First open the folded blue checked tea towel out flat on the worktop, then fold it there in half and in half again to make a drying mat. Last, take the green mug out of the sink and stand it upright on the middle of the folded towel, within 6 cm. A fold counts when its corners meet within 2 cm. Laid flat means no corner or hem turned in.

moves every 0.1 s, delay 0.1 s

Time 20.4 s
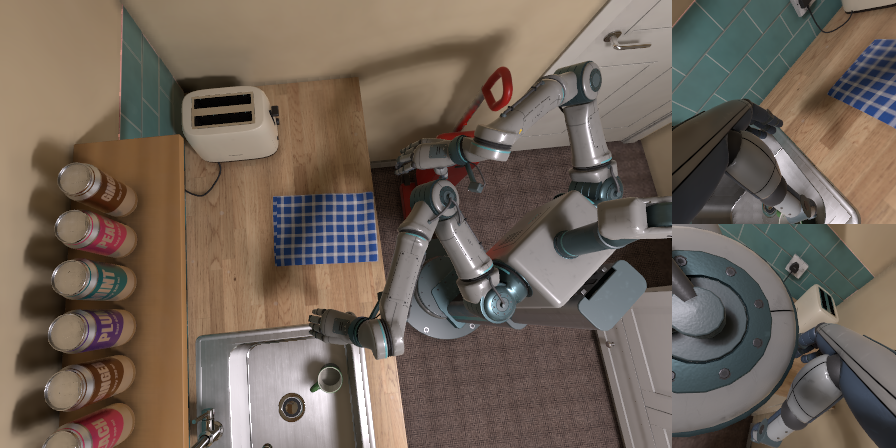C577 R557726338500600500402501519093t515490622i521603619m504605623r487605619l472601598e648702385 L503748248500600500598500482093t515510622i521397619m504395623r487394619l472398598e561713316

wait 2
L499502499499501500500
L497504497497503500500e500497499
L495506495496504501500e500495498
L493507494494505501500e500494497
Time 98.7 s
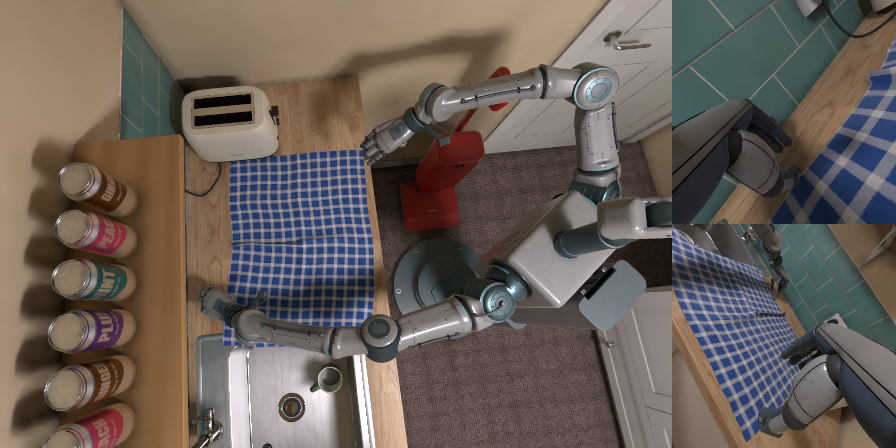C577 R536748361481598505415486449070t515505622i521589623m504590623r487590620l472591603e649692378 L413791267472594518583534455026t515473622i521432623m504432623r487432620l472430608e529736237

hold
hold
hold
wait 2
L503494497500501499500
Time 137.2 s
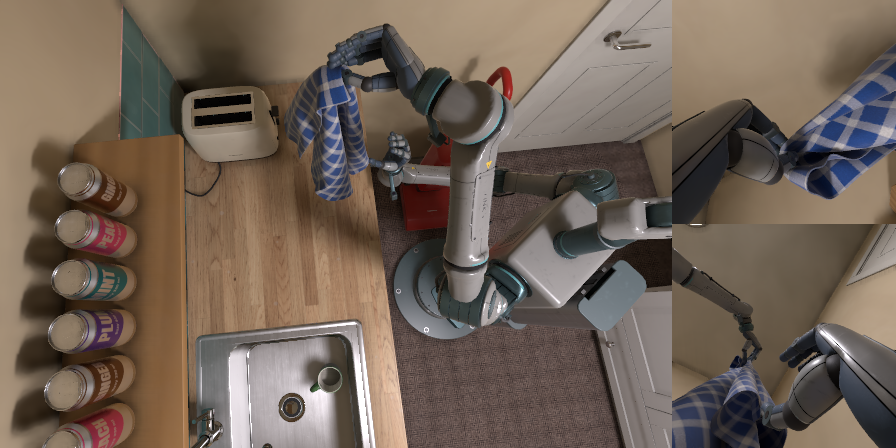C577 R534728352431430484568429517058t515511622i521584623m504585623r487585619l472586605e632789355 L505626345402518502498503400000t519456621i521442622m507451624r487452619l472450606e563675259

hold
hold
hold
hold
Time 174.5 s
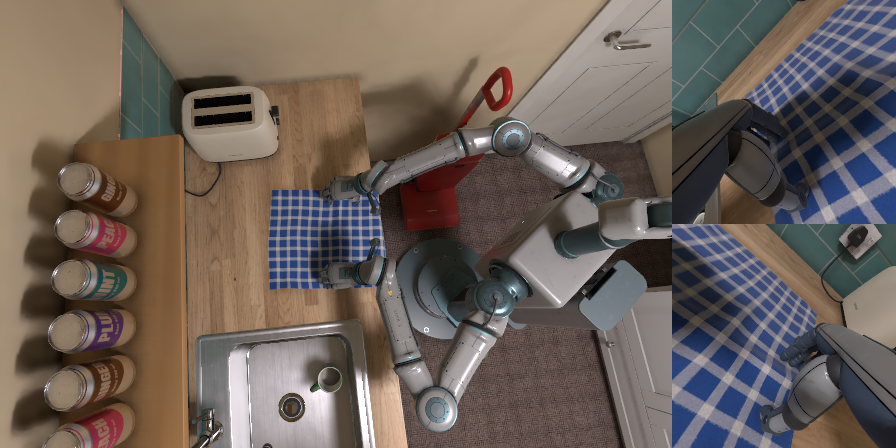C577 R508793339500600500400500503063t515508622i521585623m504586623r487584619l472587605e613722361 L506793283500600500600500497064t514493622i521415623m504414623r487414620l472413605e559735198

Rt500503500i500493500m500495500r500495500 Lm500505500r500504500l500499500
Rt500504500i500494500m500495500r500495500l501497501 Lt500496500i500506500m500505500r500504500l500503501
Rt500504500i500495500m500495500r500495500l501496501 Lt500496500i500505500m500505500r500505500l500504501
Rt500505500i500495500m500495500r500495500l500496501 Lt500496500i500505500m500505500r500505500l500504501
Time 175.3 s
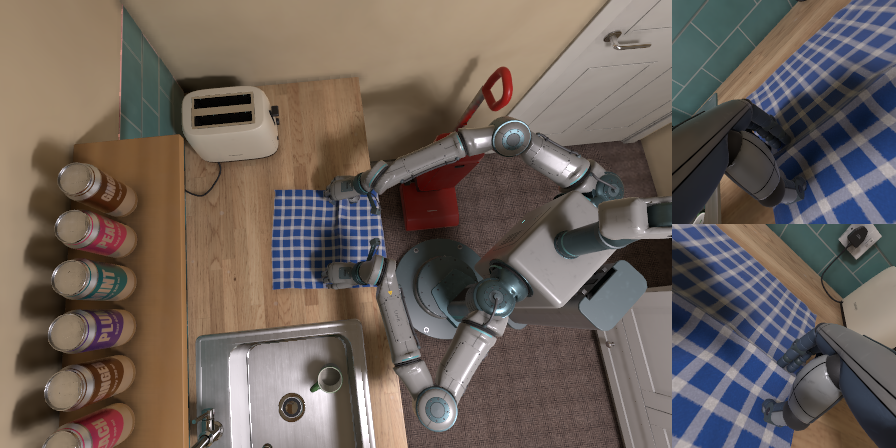C577 R508793339500600500400500503044t515515622i521572623m504576623r487573619l472583606e613722361 L506792283500600500600500497045t515486622i521428623m504424623r487424620l472417606e559735198

Rt500504500i500496500m500495500r500495500l500501500 Lt500495500i500504500m500505500r500506500l500499500
Rt500505500i500496500m500495500r500495500l500502500 Lt500494500i500504500m500505500r500506500l500498500
Rt500505500i500496500m500495500r500495500l500501500 Li500504500m500505500r500506500l500499500
Rt500505500i500496500m500495500r500495500l500498501 Lt501494500i500504500m500505500r500506500l500502500
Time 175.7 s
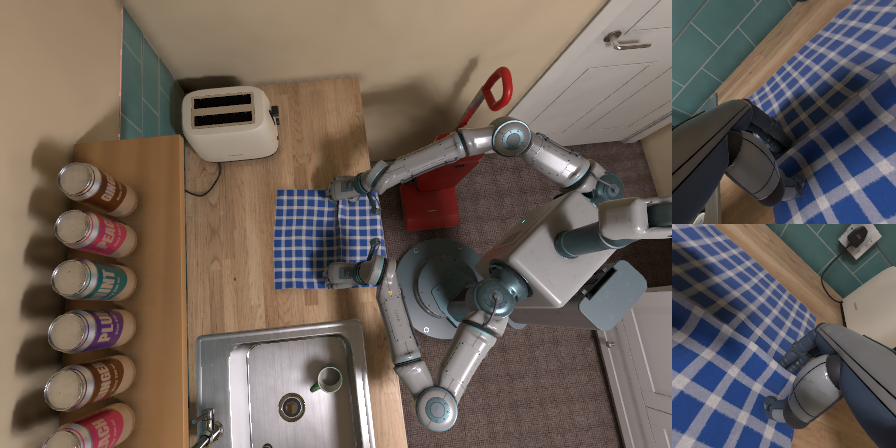C577 R508793339500600500400500503036t515518622i521568623m504571623r487567619l472583606e613722361 L506792283500600500600500497039t514484622i521432623m504429623r487431620l472417606e559735198

Rt500505500i500496500m500495500r500495500l500496501 Lt501494500i500504500m500505500r500506500l500503501
Rt500505500i500496500m500495500r500495500l500496501 Li500505499m500505500r500506500
Rt500506500i500496499m500495500r500495500l500495501 Lt501499500i500505499m500505500r500506500l501500500
Rt500506500i500496499m500495500r500495500l500495501 Lm500505500r500506500l501503501
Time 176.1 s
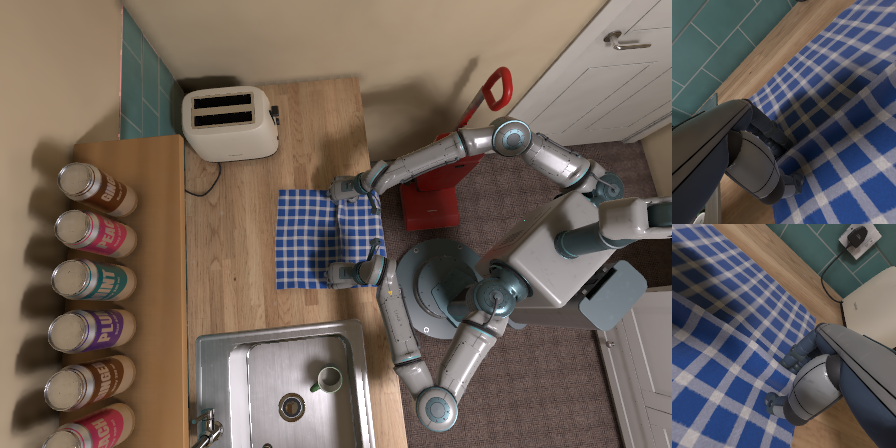C577 R508793339500600500400500503025t515523622i521562623m504565623r487561619l472581607e613722361 L506792283500600500600500497029t515481622i521438623m504435623r487439620l472418606e559735198

Rt500506500m500495500r500495500l500495501 Li500501500m500505500r500506500l500504501
Rt500506500i501500500m500495500r500495500l501495501 Lm500505500r500506500l500505501
Rt500506500m500494500r500495500l501495500 Lt500499500m500505500r500506499l500505501
Rt500506500m500494500r500495500l500495500 Li500504499m500505500r500506499l500505501
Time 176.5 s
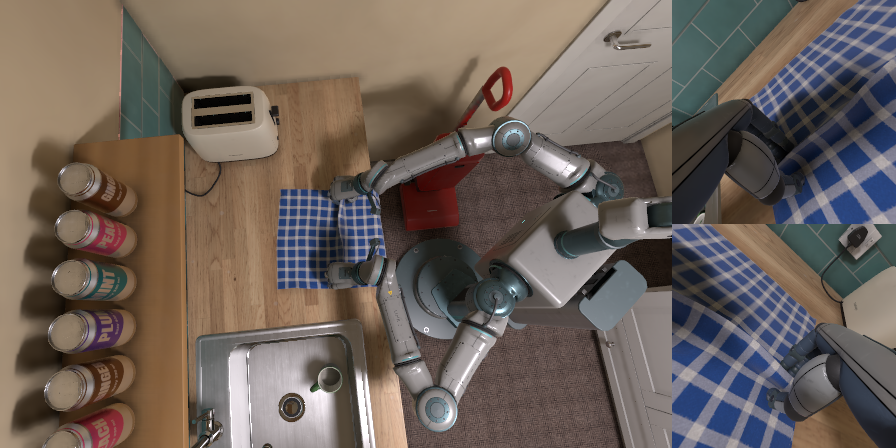C577 R508793339500600500400500503015t515529622i521559622m504559623r487555619l472575608e613722361 L506792283500600500600500497026t515482622i521441622m504440623r487446620l472422607e559735198

Rt500506499i500501500m500494499r500495500l500496500 Lm500505500l500505500
Rt500507500i499502501m500494500r500495500l500495500 Li500504499m500505500r500503500l500505500
Rt500507499i499505501m500494500l500494500 Li500503499m500505500l501504500
Rm500494500 Lm500505500l501507500
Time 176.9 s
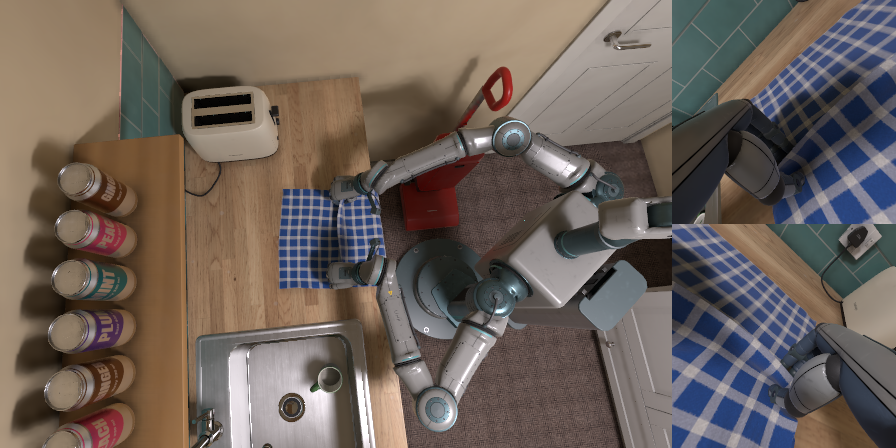C577 R508793339500600500400500503008t515534622i521560622m504553623r487549620l472569608e613722361 L506792283499600500600501497021t515481622i521444621m504446623r487452619l472428608e559735198

Rt500508499l500495500 Lm500505500
Rm500497499l501495500 Li500495502l500505500
Rt501515494i500492498m501494497r500502500l500487499 Ll500505500
Rt503527487i500484496m501490495r500501500 Lt500493500i500491502r500497500l500508500
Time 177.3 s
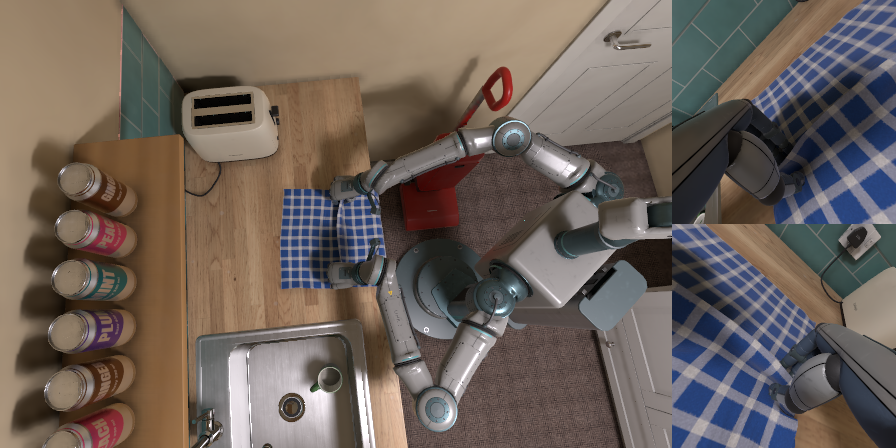C577 R508793339500600500400500503007t515536624i521564623m503550624r487547620l472563608e613722361 L506792283499600500600501497018t515481622i521446621m504452623r487453619l473435608e559735198

Rt505535480i499480494m502487493l500491499 Lt501480496i500502499m501504498r500499500l500513499
Lt503468490i499511497m501508496
Lt504464486i499517495m501510495l500507499
Rt505533481r500499500l501499500 Lm501508496r500501500l500503499
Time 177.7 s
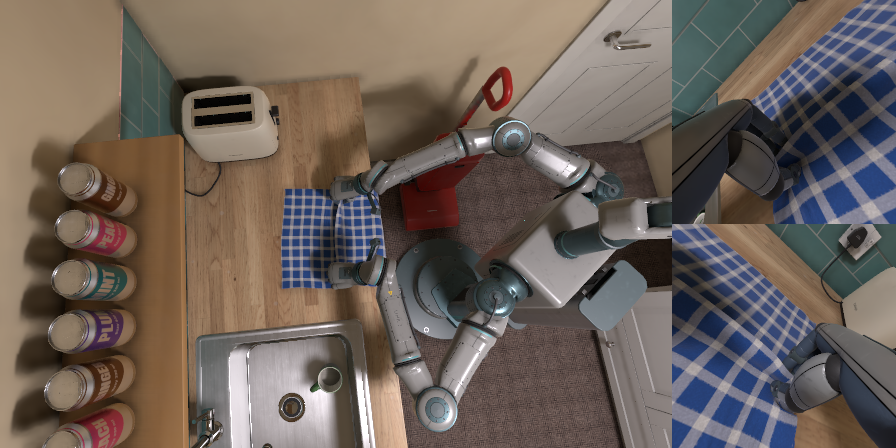C577 R508793339500600500400500503000t515539622i520557622m502550624r487548620l472551607e613722361 L506793283500600500600500497010t515472621i521441622m504454622r487451619l472445607e559735198

Ri501485494 Lt502475489i499512495
Lt502473488i499513495
Rt505533481 Li500514494
hold
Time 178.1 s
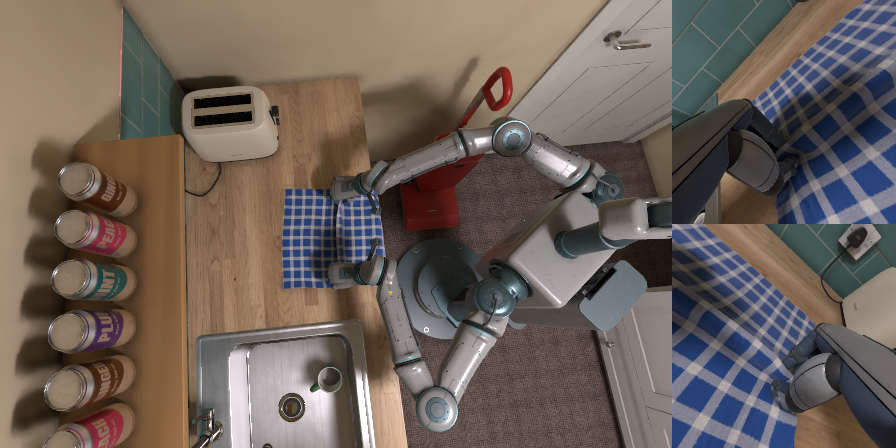C577 R508793339500600500400500503000t516539622i521557622m501551624r487548620l473550606e613722361 L506792283499600500600501497000t517462619i519447620m504453623r487452619l472450606e559735198

hold
Lt501473486i495515493
Li493513494
hold
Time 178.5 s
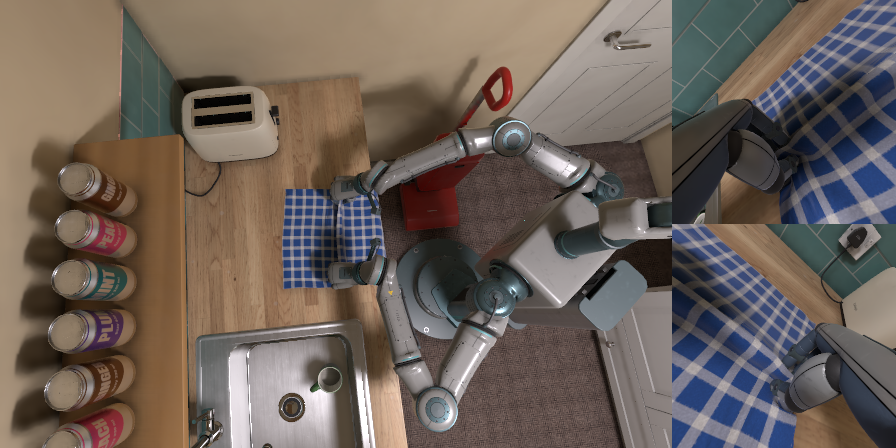C577 R508793339500600500400500503000t516540622i522557622m501551624r487548620l473550606e613722361 L506792283499600500600501497000t518462620i527449620m504453623r487452619l472450606e559735198

Li499516493
hold
hold
Li500517493
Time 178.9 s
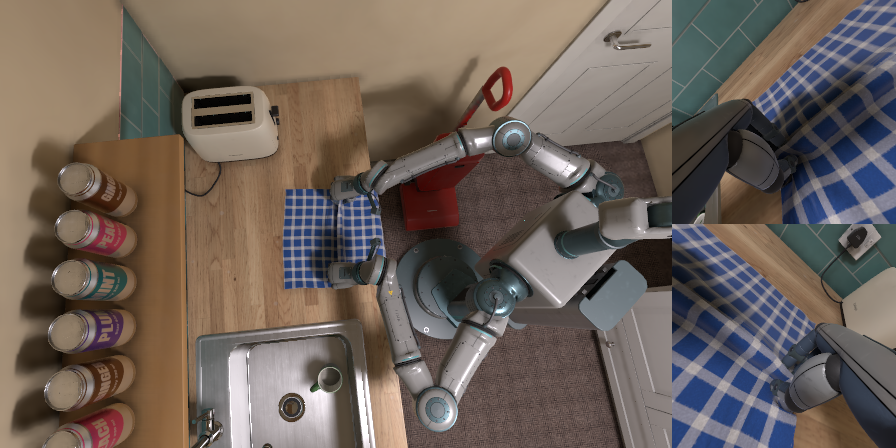C577 R508793339500600500400500503000t516540622i522557622m501551624r487548620l473550606e613722361 L506792283499600500600501497000t517461620i519446621m504453623r487452619l472450606e559735198

hold
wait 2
R499501501 L499502499
R499499501 L499500499
R500492500500500499500i498485495 L500493500500500499500
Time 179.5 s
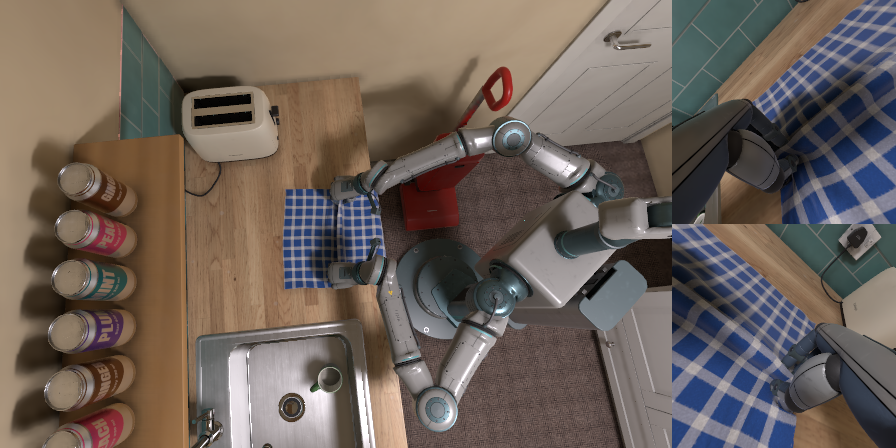C577 R508793339500600500400500503000t516540622i522557622m501551624r487548620l473550606e613721361 L506792283499600500600501497000t518461620i522447621m504453623r487452619l472450606e559735198

R502482500500500498500 L502483501500500498500
R506468501500500497500 L507469502500500497500
R510459502499500495500t503531482 L511459503500500495500
R515455502499500494500i499483494e510481505 L516456503500500494500
